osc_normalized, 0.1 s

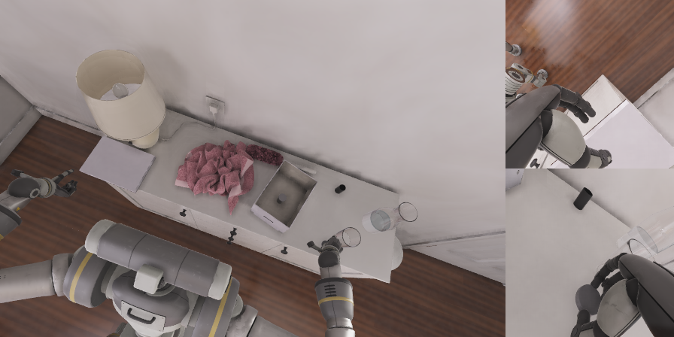R 563 -530 35, 0 0 -100, 87 -50 0, 19, tips 13 17 90, 14 60 91, 5 37 54, -9 35 49, -18 34 44. L 449 499 118, 86 -3 -50, 50 -2 86, 45, tips 13 -11 105, 19 -68 105, 5 -68 105, -8 -34 56, -18 -32 50. Camera 321 -141 1114, 39 1 -92, 32 -94 13

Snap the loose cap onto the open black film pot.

[0.084, 0.051, 0.056, 0.000, 0.000, 0.000, 0.92, 0.000, 0.000, 0.000, 0.000, 0.000, 0.000, 0.000, 0.000, 0.000, 0.000, 0.000, 0.000, 0.000, 0.000, 0.000, 0.000, 0.000, 0.000, 0.000, 0.000, 0.000, -0.12, 0.000, 0.000, 0.000, 0.000, 0.000, 0.000, 0.000, 0.000, 0.000, 0.000, 0.000, 0.000, 0.000, 0.000, 0.000]
